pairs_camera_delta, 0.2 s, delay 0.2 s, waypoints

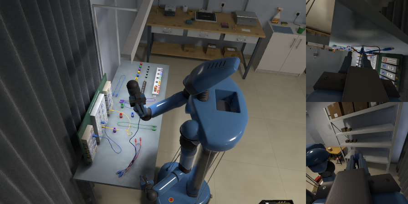R -65 63 1302, 29 75 -60, -95 18 -24, 15. L -72 566 1711, -28 -24 93, -95 18 -24, 31. Base. Camera 1686, 5 -70 -71

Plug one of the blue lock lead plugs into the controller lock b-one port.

R: position x=+0 y=+0 z=+0 rotation rx=+0.1 ry=+0.4 rz=-0.1 grip=-15 | L: position x=+0 y=+0 z=+0 rotation rx=-0.1 ry=-0.1 rz=+0.2 | base forward=+1 left=+0 turn_left=+0.0
